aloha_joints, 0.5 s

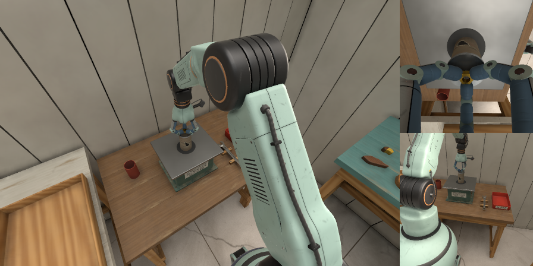R joints 4 31 86 1 55 -159, 541 -33 263, 0 1 -100, -90 43 1, 13, tips 0 -15 132, 13 6 133, -12 7 132. Torso joints 271. Base. Camera 43 171 820, 60 -34 -73, -49 -87 0
[0.063, 0.542, 1.500, 0.018, 0.962, -2.774, 0.09, 0.000, -0.015, 0.132, 0.013, 0.006, 0.133, -0.012, 0.007, 0.132, 0.271, 0.000, 0.000, 0.000]

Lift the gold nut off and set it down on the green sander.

[0.079, 0.496, 1.499, 0.020, 1.011, -2.746, 0.00, 0.000, -0.013, 0.131, 0.008, 0.004, 0.130, -0.007, 0.005, 0.130, 0.271, 0.000, 0.000, 0.000]
